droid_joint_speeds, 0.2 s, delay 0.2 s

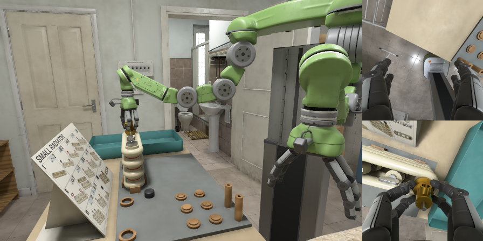R joints 43 26 41 50 109 161 162, 470 -560 211, 0 0 -100, -11 -99 0, 28, tips 19 -21 146, 18 23 146, -18 22 146, -18 -21 146. L joints 8 -25 90 53 74 -164 156, 461 251 210, 0 0 -100, 0 -100 0, 126, tips 18 74 147, 18 -74 147, -18 -74 147, -18 74 147. Torso joints 835. Base. Camera 925 391 458, -62 -75 -21, -77 64 -2

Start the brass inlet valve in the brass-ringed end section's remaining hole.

[0.02, -0.08, 0.30, -0.33, 0.33, -0.34, -1.79, 0.68, 0.000, 0.000, 0.000, 0.000, -0.004, 0.000, 0.000, 0.012, 0.001, 0.000, 0.000, 0.000, -0.01, 0.00, 0.00, 0.00, 0.00, 0.00, 0.01, 0.00, 0.000, 0.000, 0.000, 0.000, 0.000, 0.000, 0.000, 0.000, 0.000, 0.000, 0.000, 0.000, 0.000, 0.000, 0.000, 0.00]
